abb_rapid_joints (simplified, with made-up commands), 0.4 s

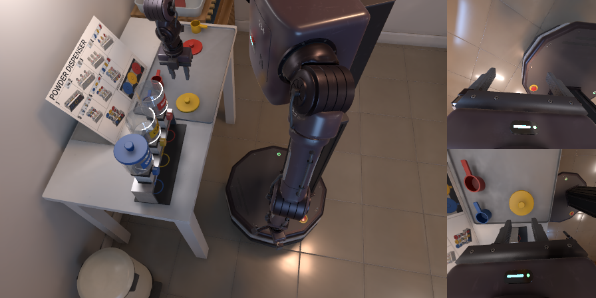R joints 102 65 -126 125 -66 -10 77, 344 -265 926, -1 0 -100, -94 35 1, 42. L joints 16 24 -122 42 -2 -13 119, 116 274 472, 0 0 -100, 0 -100 0, 110. Torso joints 808. Base. Camera 329 588 1807, -7 -50 -87, -97 23 -6
T_ROB_R: MoveAbsJ [101.8,64.9,-126.1,125.3,-66.3,-9.9,77.2], v10, fine, tool0;
T_ROB_R: g_MoveTo 42.4;
T_ROB_L: MoveAbsJ [16.1,24.3,-121.6,42.0,-1.7,-13.2,118.9], v10, fine, tool0;
T_ROB_L: g_MoveTo 110.0;
Set_torso [807.9];
Set_base [0.0,0.0,0.0];

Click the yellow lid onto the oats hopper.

T_ROB_R: MoveAbsJ [85.2,61.7,-124.1,115.4,-55.4,-17.4,69.9], v300, fine, tool0;
T_ROB_L: MoveAbsJ [16.1,24.4,-121.6,42.2,-1.7,-13.3,118.9], v10, fine, tool0;
